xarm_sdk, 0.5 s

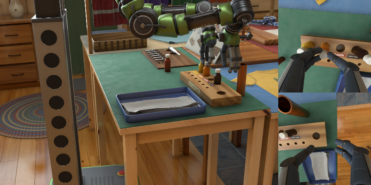R 570 -266 967, 0 0 -100, 11 -99 0, 53, tips 0 -35 145, 12 34 147, -12 34 146. L 568 1 905, -1 7 -100, 11 -99 -8, 12, tips 0 15 145, 12 -15 146, -12 -15 146. Base. Camera 74 -1561 1389, 10 93 -36, 99 -12 -3
right.set_servo_cartesian([570.1, -265.7, 967.1, 179.9, 0.1, 6.2])
right.set_gripper_position(355)
right.move_thumb(0.0, -35.4, 145.1)
right.move_index(11.5, 34.5, 146.5)
right.move_middle(-11.5, 34.4, 146.2)
left.set_servo_cartesian([568.3, 1.2, 905.4, -175.7, 0.1, 6.5])
left.set_gripper_position(82)
left.move_thumb(0.0, 14.7, 145.0)
left.move_index(11.5, -14.7, 146.1)
left.move_middle(-11.5, -14.6, 146.1)
base.move(0.0, 0.0, 0.0)

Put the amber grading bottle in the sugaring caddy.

right.set_servo_cartesian([570.1, -265.7, 967.0, 179.9, 0.1, 6.2])
right.set_gripper_position(359)
right.move_index(11.5, 34.8, 146.6)
right.move_middle(-11.5, 34.7, 146.3)
left.set_servo_cartesian([568.8, 1.7, 904.8, -176.0, 0.0, 6.5])
left.set_gripper_position(165)
left.move_thumb(0.0, 22.3, 145.3)
left.move_index(11.5, -21.6, 146.4)
left.move_middle(-11.5, -21.5, 146.4)
base.move(0.1, 0.0, 0.0)
